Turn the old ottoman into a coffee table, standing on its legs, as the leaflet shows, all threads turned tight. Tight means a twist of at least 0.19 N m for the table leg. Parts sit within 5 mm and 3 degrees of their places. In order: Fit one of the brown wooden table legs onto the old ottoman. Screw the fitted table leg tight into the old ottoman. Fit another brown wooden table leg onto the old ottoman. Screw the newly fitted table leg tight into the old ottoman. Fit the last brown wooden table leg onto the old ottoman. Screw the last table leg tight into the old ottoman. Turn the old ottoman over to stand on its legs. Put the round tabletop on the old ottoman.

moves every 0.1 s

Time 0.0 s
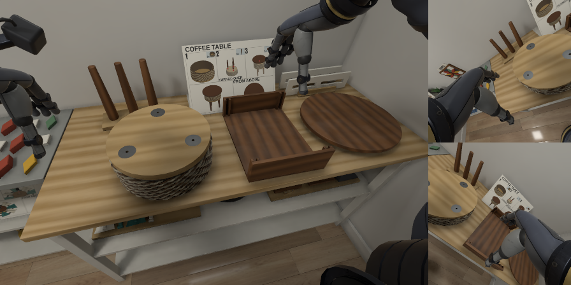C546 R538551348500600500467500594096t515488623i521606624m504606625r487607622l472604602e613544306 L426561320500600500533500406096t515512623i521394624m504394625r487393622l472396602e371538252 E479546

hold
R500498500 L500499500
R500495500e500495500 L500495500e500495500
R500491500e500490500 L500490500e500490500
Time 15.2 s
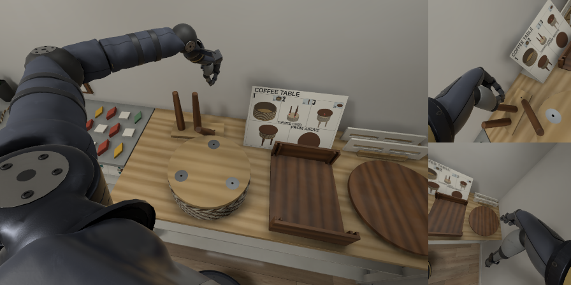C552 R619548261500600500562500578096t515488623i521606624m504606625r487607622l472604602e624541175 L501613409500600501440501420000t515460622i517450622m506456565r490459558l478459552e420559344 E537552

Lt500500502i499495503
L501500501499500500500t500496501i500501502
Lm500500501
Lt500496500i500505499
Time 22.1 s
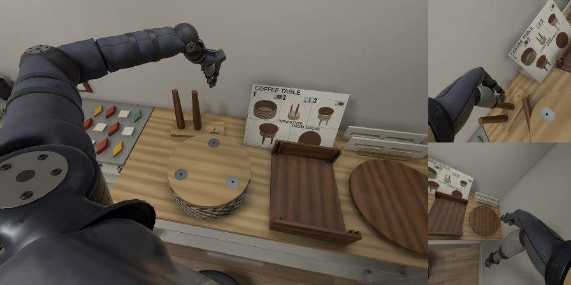C552 R619549261500600500562500578096t515488623i521606624m504606625r487607622l472604602e624541175 L501612407500600500442501419000t514461625i518450625m506456573r490460564l479461558e420559343 E537552

R500526500e500524498 L500526500e500523500
R500525500e500523498 L500525500e500522500
R500522500e500521499 L500522500e500521500
R500520499e500520500 L500519500e500520500
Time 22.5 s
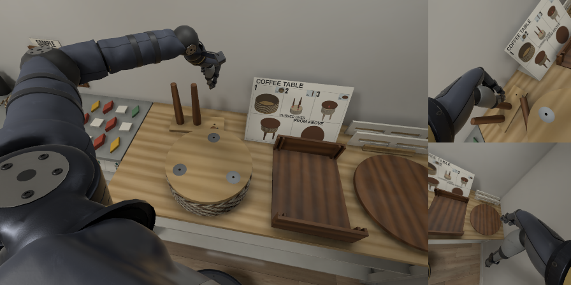C552 R619550261500600500562500578096t515488623i521606624m504606625r487607622l472604602e623542174 L501614407500600500442500419000t514461625i518450625m506456573r490460564l479461558e420559343 E537552

R500519499e500519500 L500518500e500519500
R500518500e500518500 L500517500e500518500
R500519500e500518500 L500519500e500519500
R500516500e500517501 L500517499e500517500
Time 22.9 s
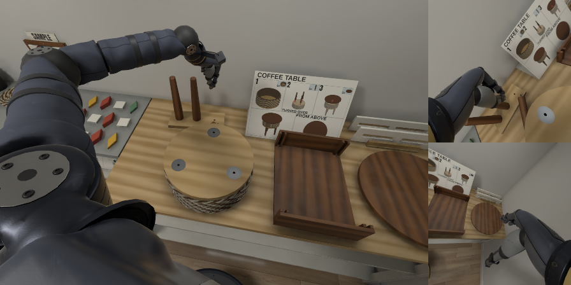C552 R619551261500600500562500578096t515488623i521606624m504606625r487607622l472604602e623543174 L501614407500600500442501419000t514461625i518450625m506456573r490460564l479461558e420561343 E537552

R500517500e500517501 L500518499e500517500
R499516500e500517500 L500517500e500517500
R499518500e500518500 L500518500e500519500
R500518500e500519500 L500518500e500519500
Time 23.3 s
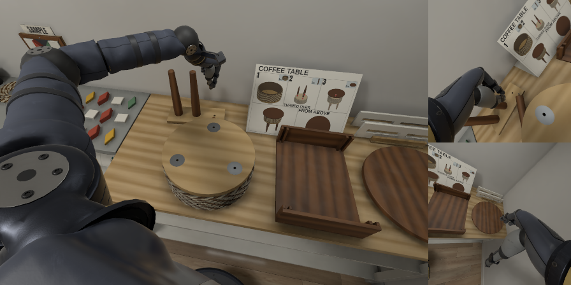C552 R619550261500600500562500578096t515488623i521606624m504606625r487607622l472604602e623542174 L501614407500600500442500419000t514461625i518450625m506456573r490460564l479461558e420560343 E537552

R500520500e500520500 L500519500e500519500
R500518500e500520501 L500518500e500519500
R500514500e500518503 L500514500e499519500
R500508500e500511502 L500507500e500512499
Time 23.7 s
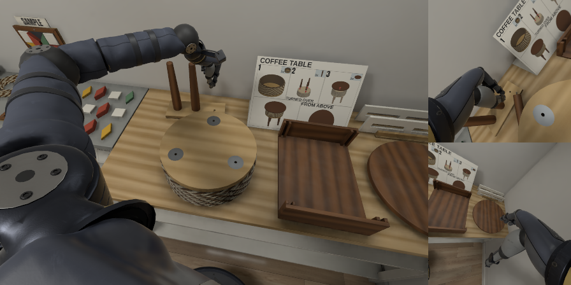C552 R619549261500600500562500578096t515488623i521606624m504606625r487607622l472604602e623541175 L501612407500600500442501419000t514461625i518450625m506456573r490460564l479461558e419559343 E537552

hold
hold
hold
hold
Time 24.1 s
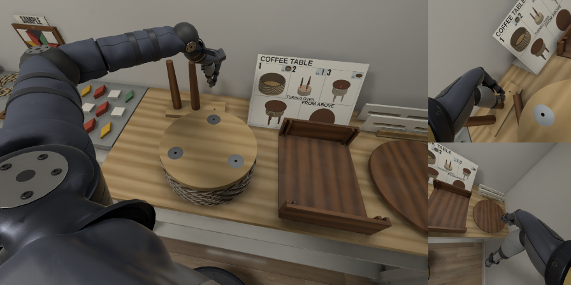C552 R619549261500600500562500578096t515488623i521606624m504606625r487607622l472604602e624541175 L501612407500600500442501419000t514461625i518450625m506456573r490460564l479461558e420559343 E537552

L500501500
R500500500
hold
hold
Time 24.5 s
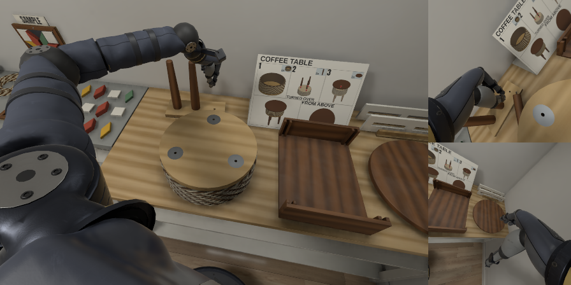C552 R619549261500600500562500578096t515488623i521606624m504606625r487607622l472604602e624541175 L501612407500600500442500419000t514461625i518450625m506456573r490460564l479461558e420559343 E537552

L501503502499495501500
L503506504499489502500t500504500i499491502r500500501
L505509507498484503500t500520501i498476503m500500501l500500501
L506511509497480504500t501528500i498468502r500500502
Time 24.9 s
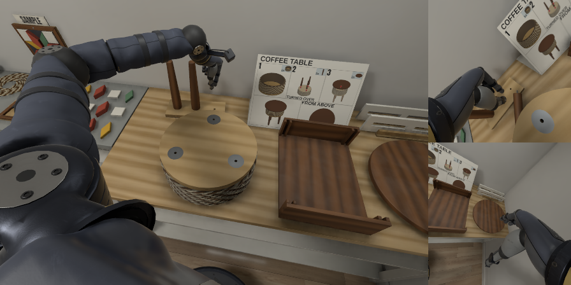C552 R619549261500600500562500578096t515488623i521606624m504606625r487607622l472604602e624541175 L503615409497600497458496409009t514472625i517439628m506456573r490460565l479461559e424560345 E537552

L507512510496477505500t501527499i499470499
L507512510496476506500
L507512511496476506500t500506499i499490497
L507513511497476505500i499496498
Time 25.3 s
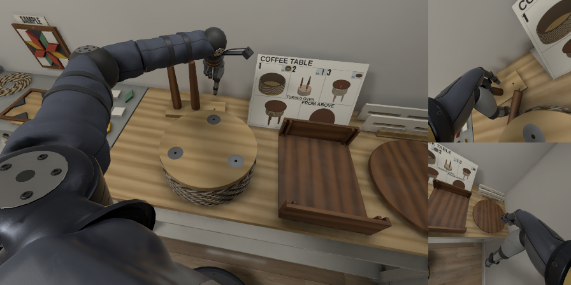C552 R619549261500600500562500578096t515488623i521606624m504606625r487607622l472604602e623541175 L505620414492599489493488401042t515492624i515414626m506456574r490460566l479461559e437562350 E537552

L507514510497476505500i499500499
L505516510496476506500e542503506
L501525508496476506500t500499500
L497534505497477505500
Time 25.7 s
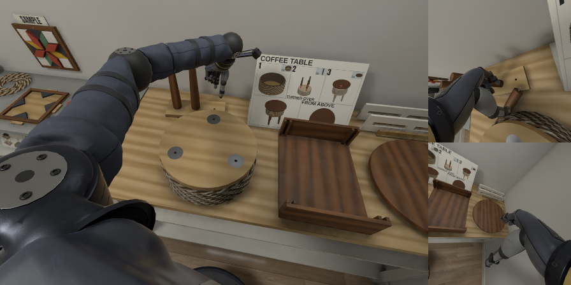C552 R619548261500600500562500578096t515488623i521606624m504606625r487607622l472604602e623541175 L507629417489597480529484406041t515492624i515415625m506456574r490460566l479461559e455565352 E537552

L492541501497480504500i500501500
L488541499498484504500
L488537498499487503500
L490531498499489502500
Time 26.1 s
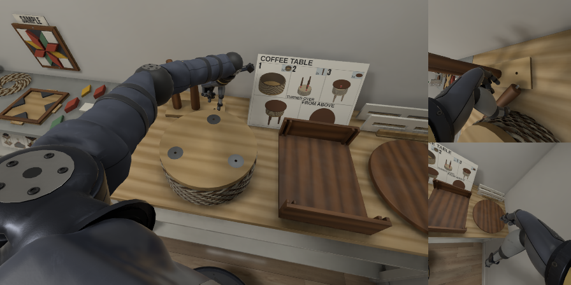C552 R619548261500600500562500578096t515488623i521606624m504606625r487607622l472604602e624541175 L502646416490596475551483416040t515491624i515416625m506456574r490460566l479461559e466573350 E537552

L493524499499492502500
L496517499499495502500
L498509499
L499503500500499500500
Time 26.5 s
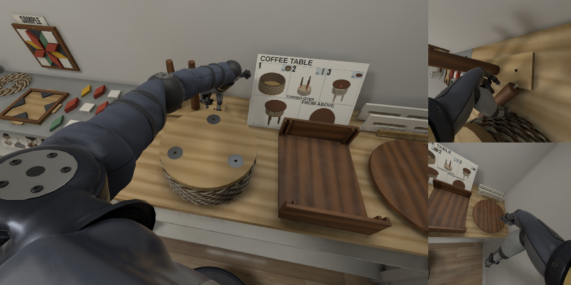C552 R619548261500600500562500578096t515488623i521606624m504606625r487607622l472604602e623541175 L500652416490596472557483420040t515491624i515416625m506456574r490460566l479461559e472577348 E537552

hold
hold
L499504499502500499500
L497508499504500498500
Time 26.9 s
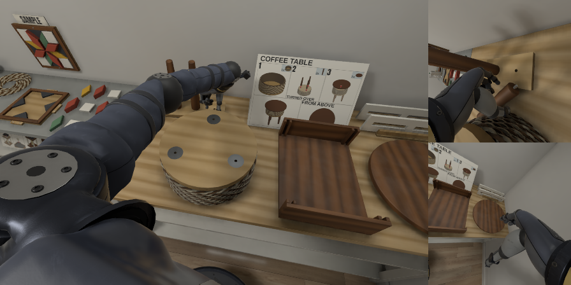C552 R619549261500600500562500578096t515488623i521606624m504606625r487607622l472604602e623541175 L500654416491596474557484420040t515491624i515416625m506456574r490460566l479461559e471578348 E537552

L495513498504499497500
L495515498504499496500
L497516499
L499514500501500499500
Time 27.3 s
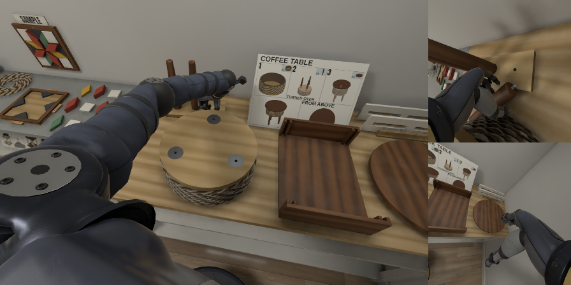C552 R619548261500600500562500578096t515488623i521606624m504606625r487607622l472604602e624541175 L499660416495598479557485419040t515491624i515416625m506456574r490460566l479461559e466580348 E537552

L501511499
L501507500
L500504500
hold
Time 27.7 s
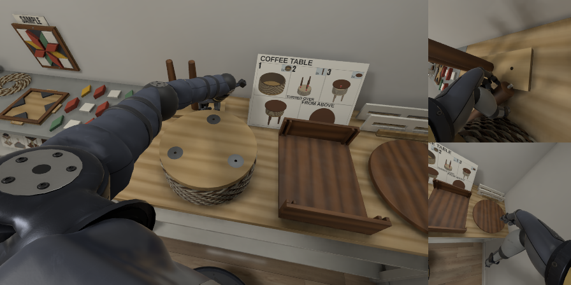C552 R619548261500600500562500578096t515488623i521606624m504606625r487607622l472604602e623541175 L499663416496598479557485419040t515491624i515416625m506456574r490460566l479461559e468582347 E537552

hold
hold
Lt500495500i500504500
Lt500494500i500505500
Li500505500
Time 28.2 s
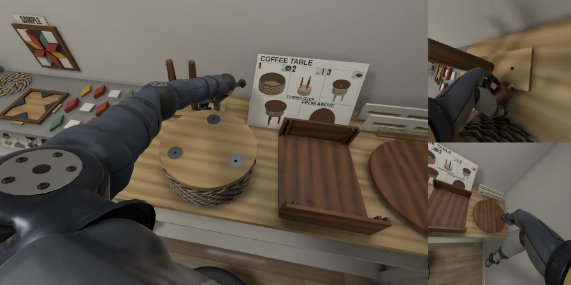C552 R619548261500600500562500578096t515488623i521606624m504606625r487607622l472604602e623541175 L499663416495598479557485419034t515487624i515420625m506456574r490460566l479461559e467582347 E537552

Lt500496500i500505500
Lt500497500i500505500
Lt500497500i500505500
Lt500496500i500505500
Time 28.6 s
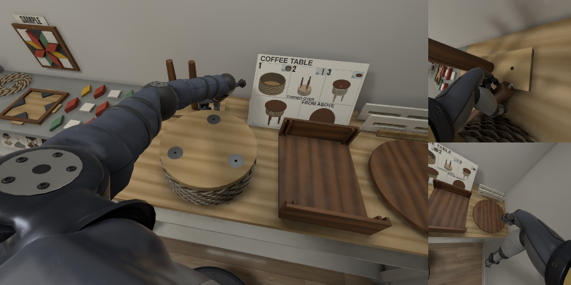C552 R619548261500600500562500578096t515488623i521606624m504606625r487607622l472604602e624541175 L499663416496598479557485419027t515483624i515425625m506456574r490460566l479461559e467582347 E537552

Lt500496500i500505500
Lt500496500i500505500
Lt500496500i500500501
Lt501500500i500501500
Lt501488498i502514497m500500499r500499498l500500499
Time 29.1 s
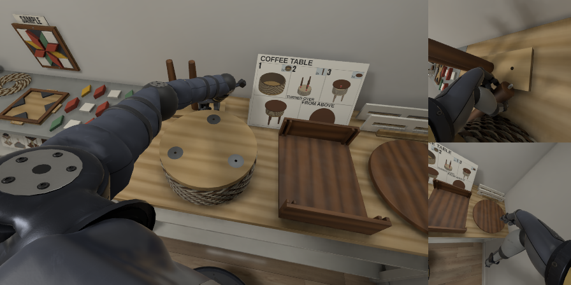C552 R619548261500600500562500578096t515488623i521606624m504606625r487607622l472604602e624541175 L499663416496598479557485419023t515480624i515427626m506456574r490460566l479461559e467582347 E537552

Lt502475494i504528491m500500497r500500497l500500497
Lt503466489i505534486l501500497
Lm500500497r500500497
Lt503464487i504533486m500500497r500500497l501499498
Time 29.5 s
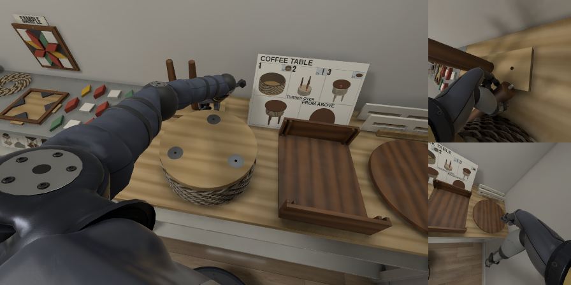C552 R619548261500600500562500578096t515488623i521606624m504606625r487607622l472604602e624541175 L499663416496598479557485419020t515479624i517431625m506456571r490460563l479461557e468582346 E537552

Lm500500497l501499498
Lt503465488m500500497r500500497l500500498
Lm500500497l500500498
hold
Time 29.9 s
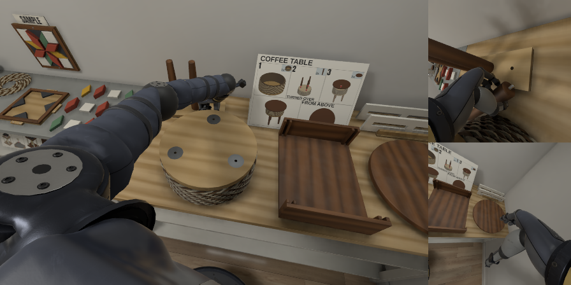C552 R619548261500600500562500578096t515488623i521606624m504606625r487607622l472604602e624541175 L499663416496598479557485419020t515478624i518431625m506456567r490460560l479460554e468582347 E537552

Lt504465487m500500497r500499497l500499498
hold
hold
L499495500m500499498r500499499l500499499e495493502
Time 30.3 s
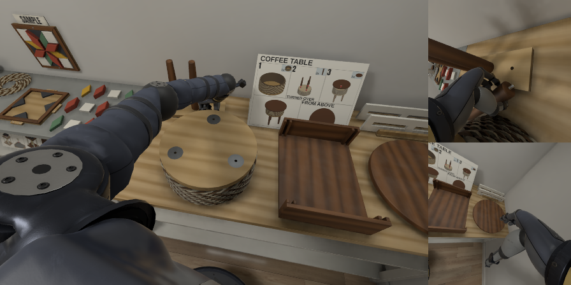C552 R619548261500600500562500578096t515488623i521606624m504606625r487607622l472604602e624541175 L499663416496598479557485419019t515478624i518431625m506456564r490459557l478459552e468582347 E537552

L496491499
L488490497499501499500
L480492494498502498500t505465487r500499499
L474493493498503498500
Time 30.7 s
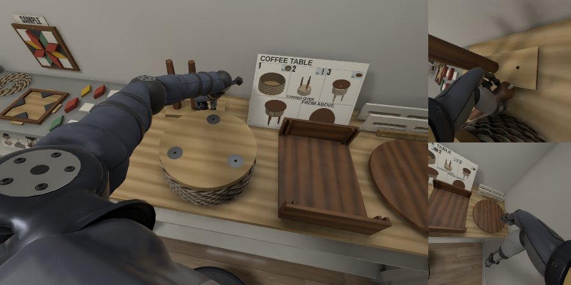C552 R619549261500600500562500578096t515488623i521606624m504606625r487607622l472604602e623541175 L495660415496597478556484419020t515478624i518431625m506455563r490459557l478458551e458579348 E537552

L472494493497505498500
L471498493497508498500
L471503493497512499500
L472506492497514499500
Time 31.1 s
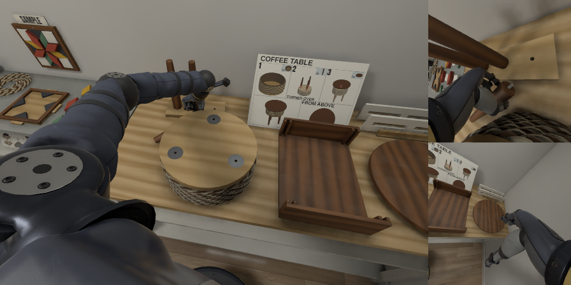C552 R619548261500600500562500578096t515488623i521606624m504606625r487607622l472604602e624541175 L482659412496597474546479413020t517478624i518431625m506455563r490458556l478458551e443577348 E537552

L473508492498515499500
L474508493498515499500
L476508494498513499500
L481508495499510499500
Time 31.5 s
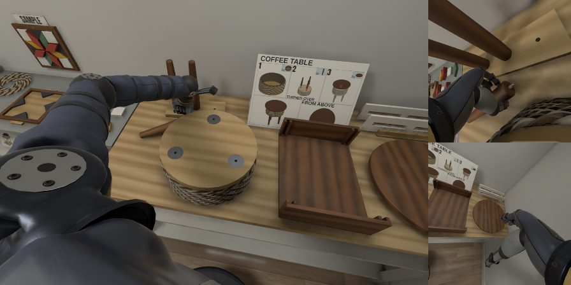C552 R619548261500600500562500578096t515488623i521606624m504606625r487607622l472604602e624541175 L471662409491596473526476407020t517478624i518431625m506455563r490458556l478458551e431576345 E537552

L487509496499508500500
L492508498499505500500
L496507499
hold
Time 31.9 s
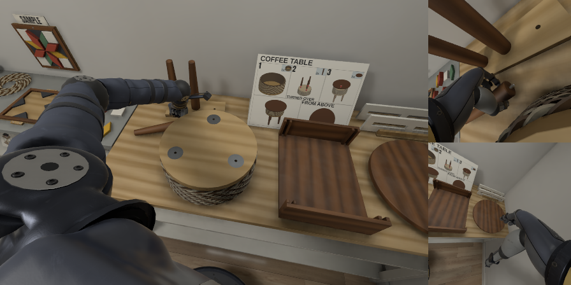C552 R619548261500600500562500578096t515488623i521606624m504606625r487607622l472604602e624541175 L467665408489595472518475405020t517478624i518431625m506455563r490458556l478458551e428576344 E537552

L500501500
L500500500500501500500
hold
hold
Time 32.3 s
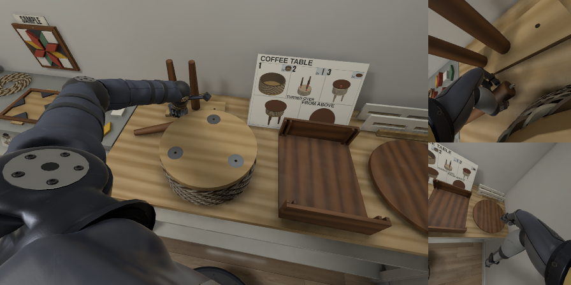C552 R619548261500600500562500578096t515488623i521606624m504606625r487607622l472604602e624541175 L466666408489595472518475405020t517478624i518431625m506455563r490458556l478458551e428576344 E537552

Lt502473492i501526491r500499500
Lt501491498i500509498
Lt500501500i501499500r500501500
Lt500502500i501498500r500501500
